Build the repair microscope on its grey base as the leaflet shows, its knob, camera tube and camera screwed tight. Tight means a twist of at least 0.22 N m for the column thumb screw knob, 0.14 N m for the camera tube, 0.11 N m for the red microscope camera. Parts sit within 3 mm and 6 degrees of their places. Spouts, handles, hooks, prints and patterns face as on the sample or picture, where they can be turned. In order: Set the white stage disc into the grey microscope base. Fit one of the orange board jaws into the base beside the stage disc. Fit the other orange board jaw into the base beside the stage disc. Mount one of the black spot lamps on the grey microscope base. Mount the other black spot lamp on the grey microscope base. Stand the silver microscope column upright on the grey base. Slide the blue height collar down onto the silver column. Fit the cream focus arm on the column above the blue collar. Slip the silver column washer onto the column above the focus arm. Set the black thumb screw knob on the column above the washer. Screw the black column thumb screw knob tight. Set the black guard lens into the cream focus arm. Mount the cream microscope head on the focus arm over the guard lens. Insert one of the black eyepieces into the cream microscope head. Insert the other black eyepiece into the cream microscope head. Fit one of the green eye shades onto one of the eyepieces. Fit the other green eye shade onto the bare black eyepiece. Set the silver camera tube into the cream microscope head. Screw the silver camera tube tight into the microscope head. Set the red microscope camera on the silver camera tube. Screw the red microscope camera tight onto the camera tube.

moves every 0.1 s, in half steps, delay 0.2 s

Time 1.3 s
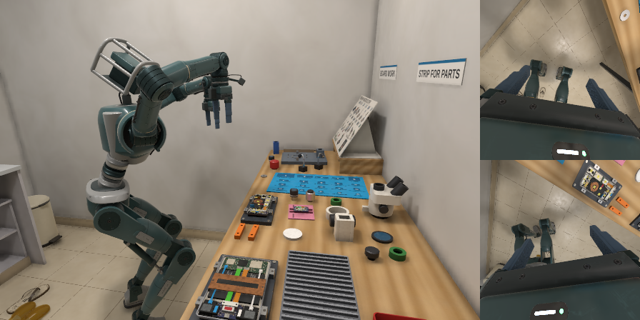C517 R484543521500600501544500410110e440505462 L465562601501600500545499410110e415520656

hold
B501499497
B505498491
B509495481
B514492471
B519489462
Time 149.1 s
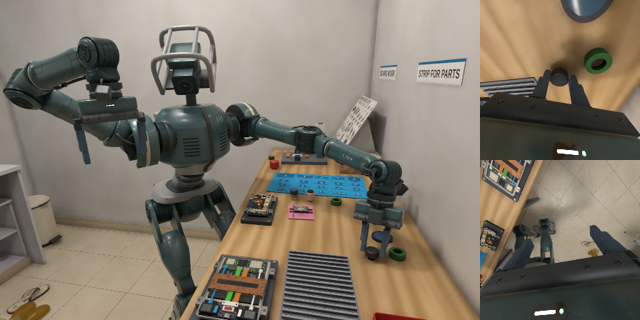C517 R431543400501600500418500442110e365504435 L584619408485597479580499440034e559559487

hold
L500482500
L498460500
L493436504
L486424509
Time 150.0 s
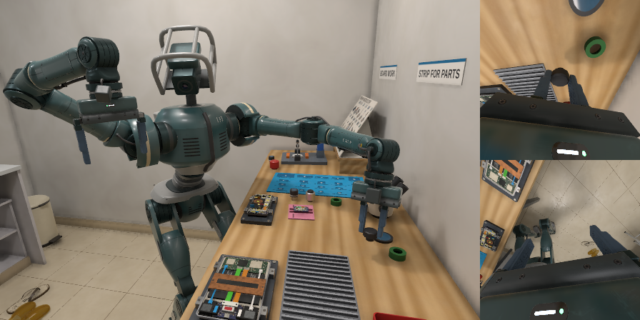C517 R431543400501600500418500442110e365504435 L581602410486597479580499440034e565551493

L467430519
L476450513
L487476507
hold
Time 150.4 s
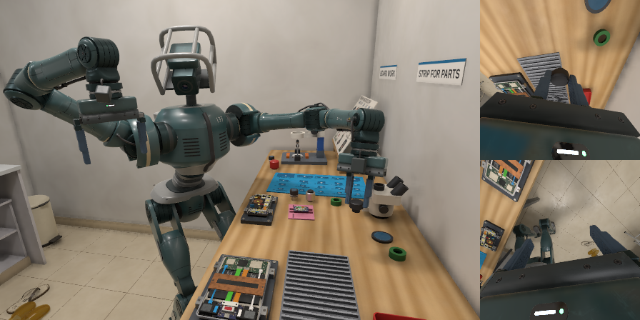C517 R431543400501600500418500442110e365504435 L573585415486597479580499440034e570541500

L500500500
hold
B500500501
B498502506
B496505517
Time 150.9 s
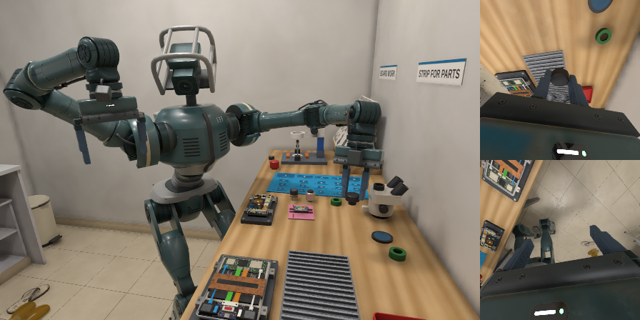C517 R431543400501600500418500442110e365504435 L571581416485597479580499440034e570540501

B493508530
B490511543
B487513553
B485515562
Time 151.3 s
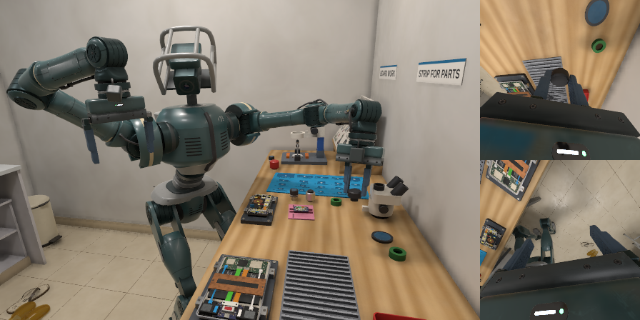C517 R437543401501600500421500439110e370504433 L577581423486597479583499444034e571540508

B484517569
B482519575
B481519578
B481519580
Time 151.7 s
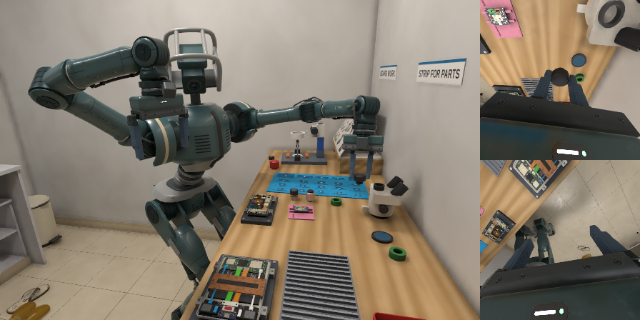C517 R459543409501600500433500426110e387504429 L593581455490597476591499459034e573540538

B481519579
B482519576
B483518570
B485516564
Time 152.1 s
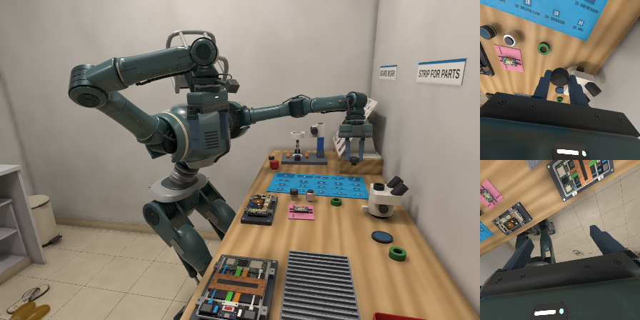C517 R486543425500600500452500412110e412504428 L605581501496597475598499481034e567540577

B487513555
B490511545
B492508534
B495506521
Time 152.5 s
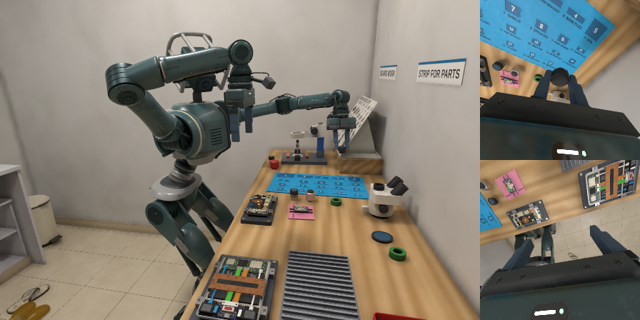C517 R504543443500600500469500405110e431504431 L607581540501597474600499500034e555540607

B498502509
hold
hold
hold
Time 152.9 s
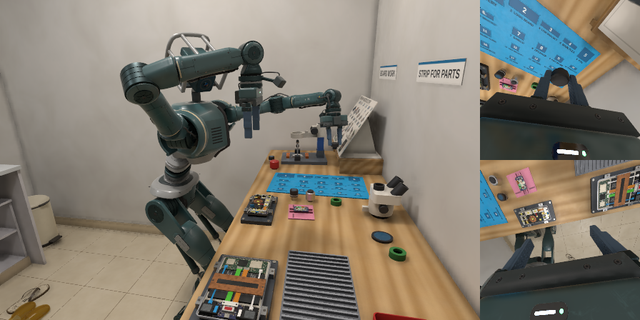C517 R510543450500600500476500403110e438504434 L606581554503597474600499507034e549540618

hold
hold
hold
L500484500503486504500
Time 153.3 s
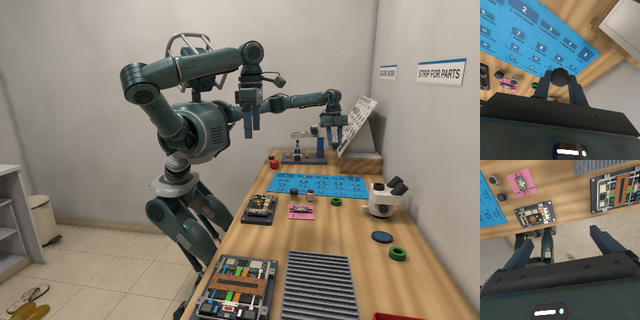C517 R510543450501600500476500403110e438504433 L606581554502597475600499507034e549540617

L500470502503474505500
L500460500506466507500
L500460502506464507500
L500458502506462507500
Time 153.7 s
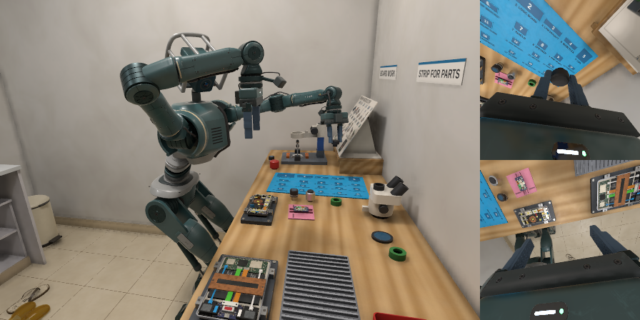C517 R510543450501600500476500403110e438504433 L606577554503597476598502519034e549538616

L499458504506462507500
L500458508506464507500
L500460512505464505500
L502464518505462505500
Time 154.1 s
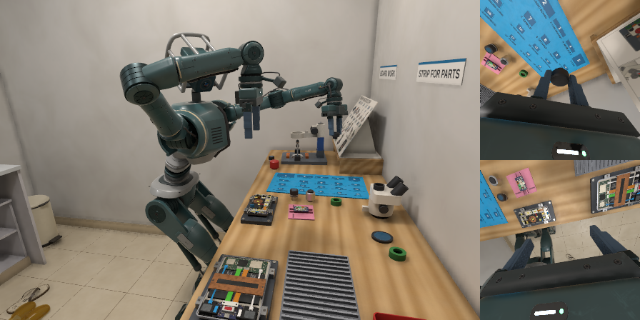C517 R510543450501600500476500403110e438504433 L606569555503598481589506545034e549533613

L501470526507462505500
L503476534507462505500
L502480538505462505500
L503486542505462503500
